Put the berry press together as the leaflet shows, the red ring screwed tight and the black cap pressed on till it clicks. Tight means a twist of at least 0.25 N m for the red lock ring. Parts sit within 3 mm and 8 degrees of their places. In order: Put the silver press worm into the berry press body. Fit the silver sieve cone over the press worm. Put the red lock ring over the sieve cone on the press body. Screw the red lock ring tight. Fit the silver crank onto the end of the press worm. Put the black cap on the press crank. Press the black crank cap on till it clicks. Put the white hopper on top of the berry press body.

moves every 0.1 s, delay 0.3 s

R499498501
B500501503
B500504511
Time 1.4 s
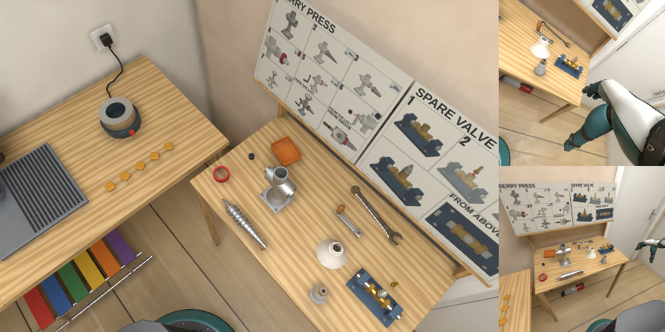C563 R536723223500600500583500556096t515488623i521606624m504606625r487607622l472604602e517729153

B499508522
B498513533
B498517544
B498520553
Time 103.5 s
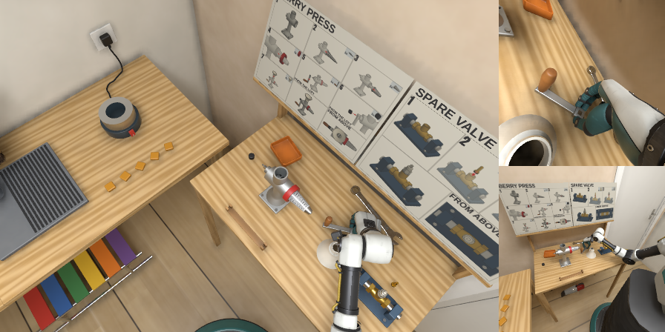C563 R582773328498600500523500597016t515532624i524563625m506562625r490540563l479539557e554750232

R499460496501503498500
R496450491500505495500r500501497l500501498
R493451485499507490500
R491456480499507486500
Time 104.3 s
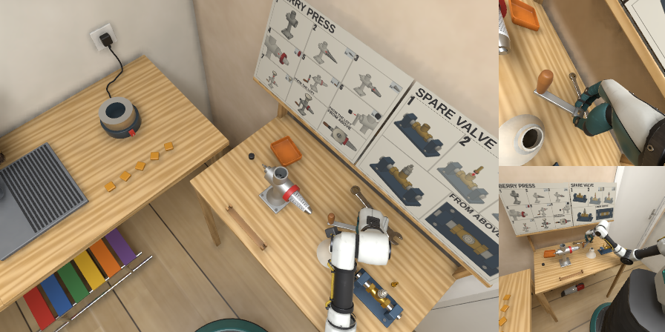C563 R581749321514599500533495594016t515531624i524562625m507562625r491541557l479541552e552749237

R504467483495508482500
R509468486494509483500
R512468490494509484500
R514466493494509484500
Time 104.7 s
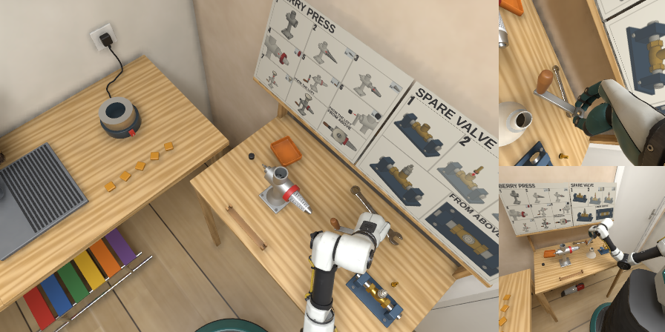C563 R581735313538592494540489591016t515531624i524562625m507562625r490543556l478542551e539751243

R513464495493510484500
R512462496493511485500
R511460497493512486500
R510460498493512487500
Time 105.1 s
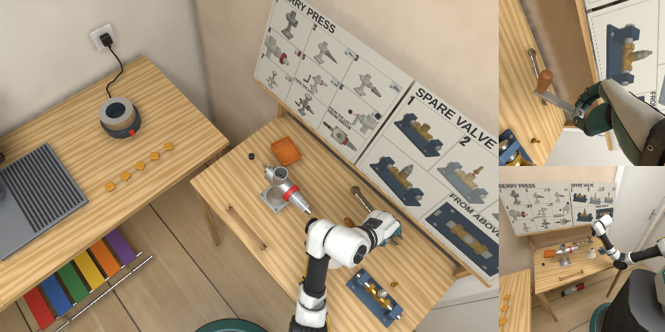C563 R587722309556580480549486586016t515531624i524562625m507562625r490543556l478542551e534747250

R508464499494511488500
R506470499496509491500
R504479499497506494500
R501489498
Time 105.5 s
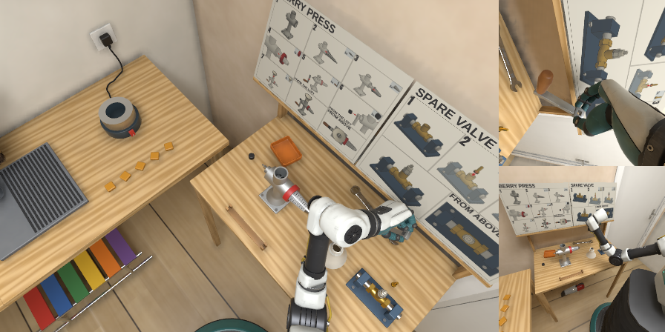C563 R592706307566566463560484578016t515531624i524562625m507562625r490543556l478542551e533739260

hold
R498498499
hold
hold
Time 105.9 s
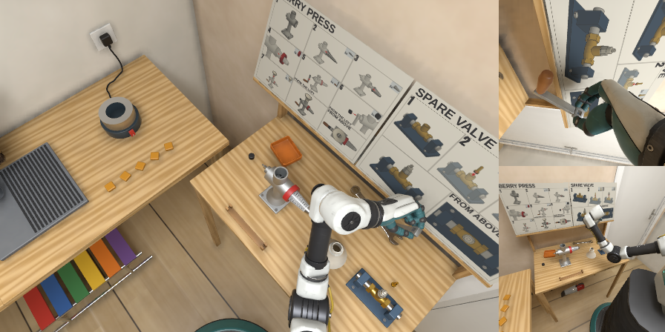C563 R594699307567559455565483574016t515531624i524562625m507562625r490543556l478542551e534734265

B503505503
R499498499 B509513508
B515522514
B521531520
B526540525
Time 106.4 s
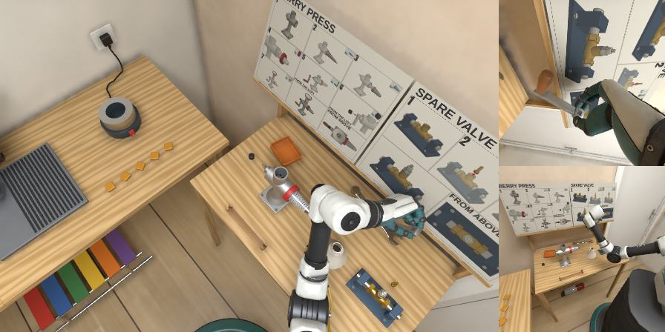C563 R594699307567559456564483575016t515531624i524562625m507562625r490543556l478542551e533734265

B529546528
B533551532
B535554534
B536556535
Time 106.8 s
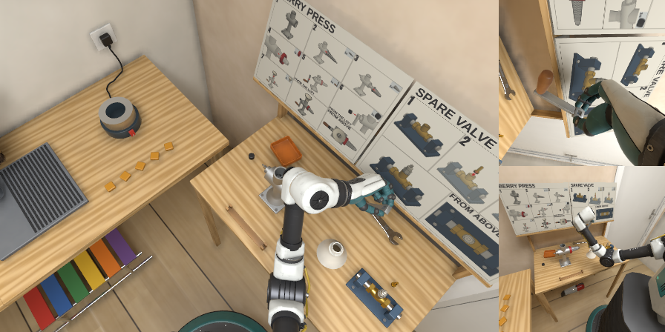C563 R576699324570559460560483578016t515531624i524562625m507562625r490543556l478542551e517734279

B536557536
B534554534
B533552532
B529546529
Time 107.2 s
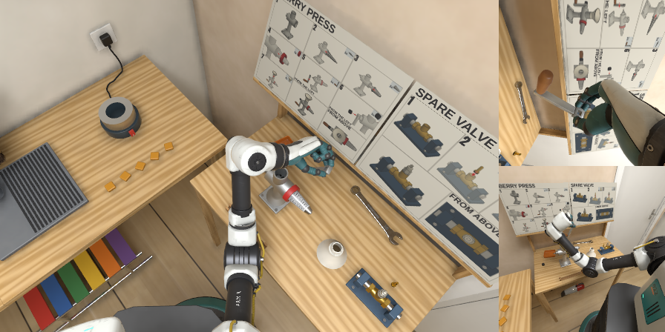C563 R542699351573559467552483584016t515531624i524562625m507562625r490543556l478542551e488734300

B526540526
B521532521
B516524515
B510515509
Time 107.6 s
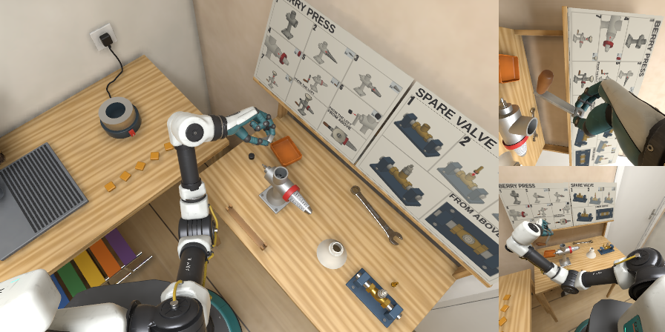C563 R506699374576559474544483588016t515531624i524562625m507562625r490543556l478542551e459734317

hold
hold
hold
hold
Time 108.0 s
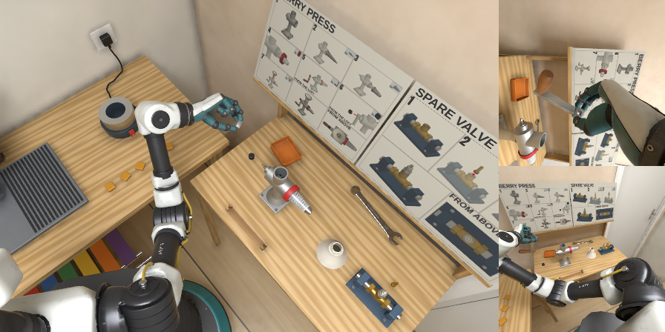C563 R487699383578559478539483590016t515531624i524562625m507562625r490543556l478542551e443734324

hold
hold
hold
hold
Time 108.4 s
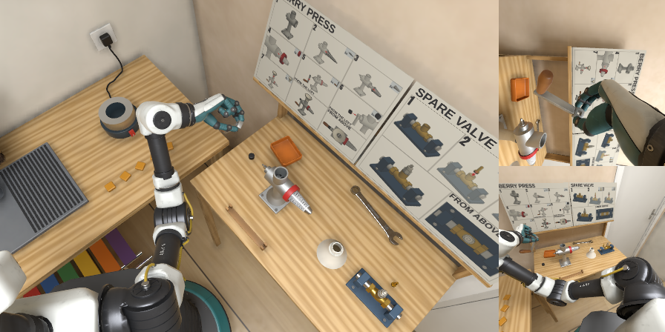C563 R489699383577559478539483590016t515531624i524562625m507562625r490543556l478542551e443734324

hold
hold
R499500499
R502508499497503498500
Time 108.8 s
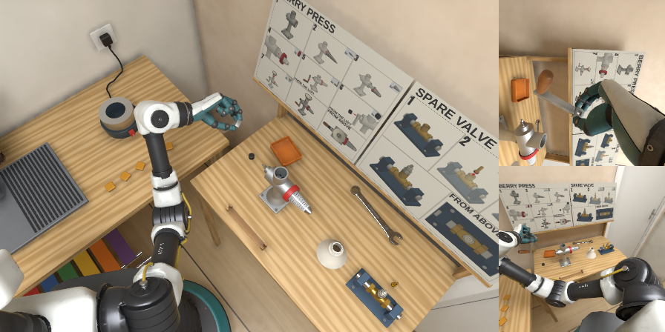C563 R488699383577559478539483590016t515531624i524562625m507562625r490543556l478542551e443734325

R505519498493506496500
R509528497490509494500t505533485i497483493m499483491
R511533497489510493500
R512534498488510492500
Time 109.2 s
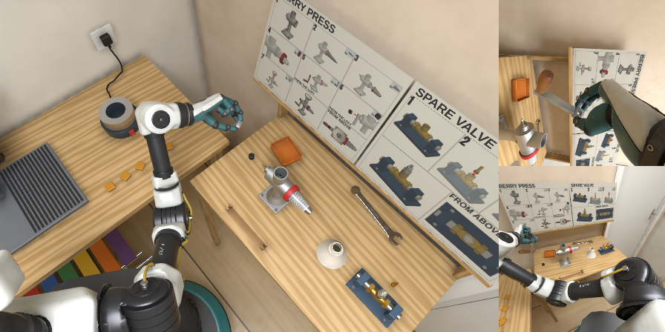C563 R488701383578558476540484590016t515531624i524562625m507562625r490543556l478542551e443734324

R511535498488510492500
R511535497488510493500
R512536497488511493500
R512534497489510493500
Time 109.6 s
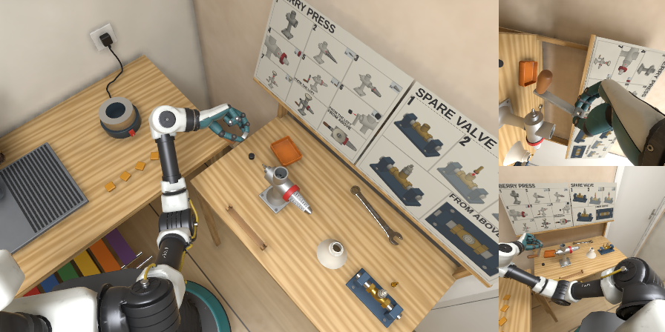C563 R493714382578545457551493586016t516531624i525562625m508562625r490543556l478542551e447738321

R512534497489510493500
R512534497488510493500
R511532497489509493500
R509526497491508494500
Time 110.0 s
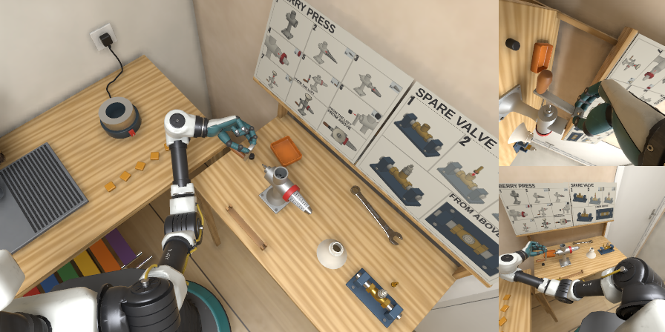C563 R498728381574528439563501577016t516531624i525562625m508562624r490543556l478542551e451740319

R507519497494506496500
R503509498497503498500
hold
hold
